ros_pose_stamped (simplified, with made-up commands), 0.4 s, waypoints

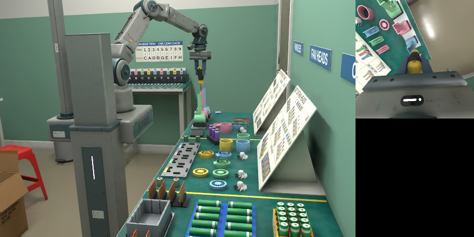R 588 -293 1062, -1 0 -100, 40 92 0, 31. Base. Camera -1285 -548 1285, 95 20 -24, 20 -98 -4
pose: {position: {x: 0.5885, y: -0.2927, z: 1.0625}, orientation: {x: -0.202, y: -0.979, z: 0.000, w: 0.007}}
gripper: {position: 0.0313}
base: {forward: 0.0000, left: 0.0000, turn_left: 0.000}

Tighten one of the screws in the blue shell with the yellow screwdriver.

pose: {position: {x: 0.5882, y: -0.2951, z: 1.0640}, orientation: {x: 0.244, y: -0.970, z: 0.003, w: 0.007}}
gripper: {position: 0.0002}
base: {forward: 0.0000, left: 0.0000, turn_left: 0.001}
